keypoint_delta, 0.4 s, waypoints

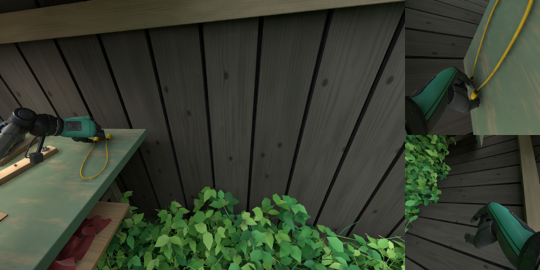R 498 223 244, 38 77 52, -81 1 58, 16, tips 15 25 124, 15 69 125, 6 43 74, -10 40 66, -22 39 60. L -437 346 563, -16 77 62, -97 0 -26, 15, tips 14 -25 124, 15 -68 125, 6 -44 74, -9 -40 67, -21 -39 60. Base. Head 17 15. Camera 359, -5 54 84, 100 9 0

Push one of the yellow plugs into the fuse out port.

R500500500t500500500i500500499m500500500r500500500l500500500 L501501499509501503491501498t501495500i501506500m500500500r500500500l500499500 B500500500
